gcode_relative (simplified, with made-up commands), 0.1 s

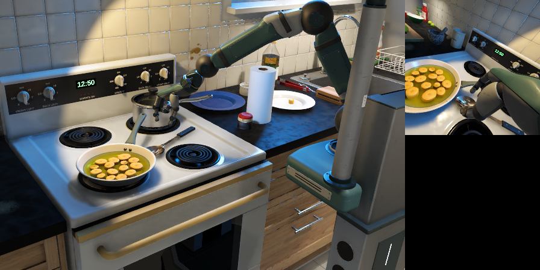R 463 456 162, -12 28 -95, 91 41 1, 23, tips 15 20 124, 15 74 125, 6 43 74. Base. Camera -722 1067 725, 76 -49 -42, -53 -85 4

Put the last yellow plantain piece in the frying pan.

G91 G1 X5.4 Y-22.7 Z6.7 A-0.5 B-0.3 C-1.2 S22.9
